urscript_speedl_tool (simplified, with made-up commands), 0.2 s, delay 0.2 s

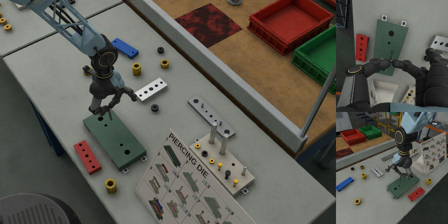R -207 1122 848, -2 100 -2, 67 3 74, 2, tips 0 -16 158, 30 96 176, 0 10 160, -30 96 176. Base. Camera 2118, 0 80 59, 100 0 0

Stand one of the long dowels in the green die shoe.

speedl(in_tool([0.016, -0.002, 0.035, 0.02, 0.01, 0.01]), a=5)
rq_move(255)
set_thumb([0.000, 0.000, 0.000])
set_index([0.000, 0.000, 0.000])
set_middle([0.000, 0.000, 0.000])
set_ring([0.000, 0.000, 0.000])
set_base([0.000, 0.000, 0.00])
